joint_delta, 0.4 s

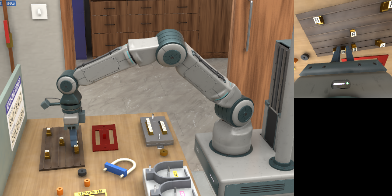R joints -21 42 -31 80 22 65 -10, 649 23 39, 0 0 -100, -4 -100 0, 17. Torso joints 429. Base. Camera 578 1313 737, -13 -91 -39, -99 14 0

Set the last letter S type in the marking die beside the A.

R501501501502501497499483
